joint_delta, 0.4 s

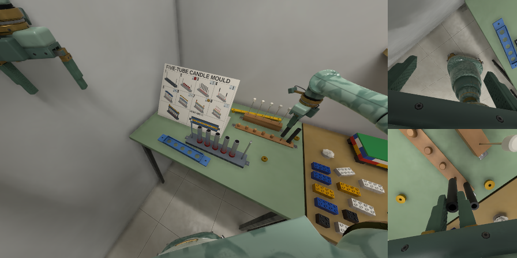R joints 69 70 -65 70 114 -104 11, 468 -563 938, -1 -1 -100, 36 -93 0, 17. L joints 123 41 -97 80 155 -131 87, 523 272 1201, 0 1 -100, 0 -100 -1, 110. Torso joints 344. Base. Camera 141 -17 1379, 66 -14 -74, -21 -98 0

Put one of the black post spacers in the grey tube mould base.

R592475446612553419681496 L504500499500504498502500 T498 B500500500
